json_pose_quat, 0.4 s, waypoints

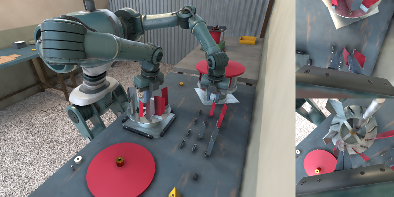R 324 -69 173, -19 7 -98, 41 91 -2, 0. L 546 161 104, -2 21 -98, 100 -1 -2, 28. Base. Camera 663 -596 561, -46 72 -52, 86 51 -6
{"right": {"position": [0.324, -0.069, 0.173], "rotation": [0.102, -0.211, -0.972, -0.012], "gripper": 0.000}, "left": {"position": [0.546, 0.161, 0.104], "rotation": [0.082, -0.707, -0.699, -0.068], "gripper": 0.028}, "base": [0.000, 0.000, 0.000]}

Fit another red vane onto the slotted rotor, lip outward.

{"right": {"position": [0.324, -0.069, 0.170], "rotation": [0.101, -0.211, -0.972, -0.012]}, "left": {"position": [0.546, 0.161, 0.098], "rotation": [0.081, -0.708, -0.699, -0.068]}}
